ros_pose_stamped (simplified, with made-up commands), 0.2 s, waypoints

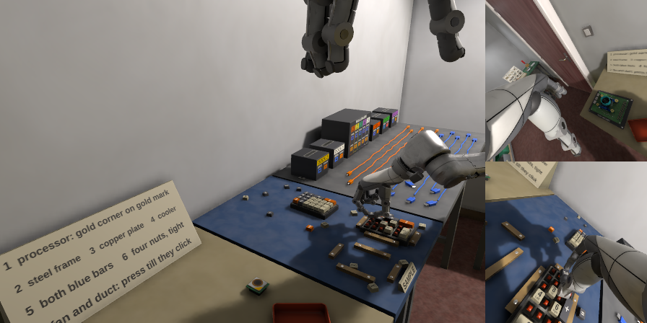R 288 -398 42, 1 1 -100, 63 -78 0, 4, tips 17 36 122, 19 64 124, 7 47 73, -11 45 65. L 673 49 521, 0 0 -100, -100 0 0, 104, tips 9 10 133, 25 -112 135, 6 -113 135, -11 -113 131. Base. Camera 874 288 542, -28 -89 -36, -95 32 -4
right_pose: {position: {x: 0.2880, y: -0.3985, z: 0.0421}, orientation: {x: -0.943, y: -0.333, z: -0.005, w: 0.003}}
right_gripper: {position: 0.0038}
right_thumb: {thumb_x: 0.0172, thumb_y: 0.0357, thumb_z: 0.1221}
right_index: {index_x: 0.0188, index_y: 0.0643, index_z: 0.1238}
right_middle: {middle_x: 0.0071, middle_y: 0.0471, middle_z: 0.0732}
right_ring: {ring_x: -0.0106, ring_y: 0.0446, ring_z: 0.0647}
left_pose: {position: {x: 0.6733, y: 0.0492, z: 0.5207}, orientation: {x: 0.707, y: -0.707, z: -0.001, w: 0.001}}
left_gripper: {position: 0.1037}
left_thumb: {thumb_x: 0.0088, thumb_y: 0.0099, thumb_z: 0.1331}
left_index: {index_x: 0.0249, index_y: -0.1125, index_z: 0.1348}
left_middle: {middle_x: 0.0065, middle_y: -0.1126, middle_z: 0.1353}
left_ring: {ring_x: -0.0114, ring_y: -0.1131, ring_z: 0.1313}
base: {forward: 0.0000, left: 0.0000, turn_left: 0.000}

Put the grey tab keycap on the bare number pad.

right_pose: {position: {x: 0.2881, y: -0.3983, z: 0.0424}, orientation: {x: -0.966, y: -0.258, z: -0.001, w: 0.000}}
right_gripper: {position: 0.0000}
right_thumb: {thumb_x: 0.0171, thumb_y: 0.0392, thumb_z: 0.1213}
right_index: {index_x: 0.0187, index_y: 0.0611, index_z: 0.1228}
right_middle: {middle_x: 0.0071, middle_y: 0.0472, middle_z: 0.0737}
right_ring: {ring_x: -0.0106, ring_y: 0.0446, ring_z: 0.0646}
left_pose: {position: {x: 0.6732, y: 0.0481, z: 0.5207}, orientation: {x: 0.707, y: -0.707, z: -0.001, w: 0.000}}
